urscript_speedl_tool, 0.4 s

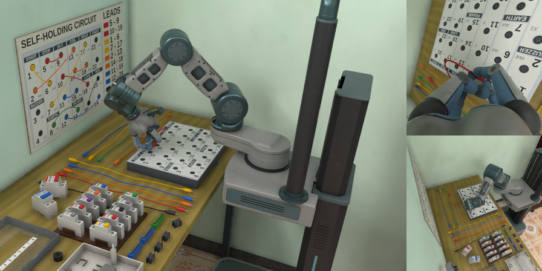R -126 817 1492, 48 78 40, -60 62 -50, 0, tips 0 28 121, 10 0 157, 0 41 158, -10 0 157. Base. Camera 870, 3 47 88, 100 -6 0

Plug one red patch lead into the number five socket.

speedl(in_tool([0.000, 0.021, 0.010, 0.00, 0.00, 0.00]), a=5)
rq_move(254)
set_thumb([0.000, 0.000, 0.000])
set_index([0.000, 0.000, 0.000])
set_middle([0.000, 0.000, 0.000])
set_ring([0.000, 0.000, 0.000])
set_base([0.000, 0.000, 0.000])
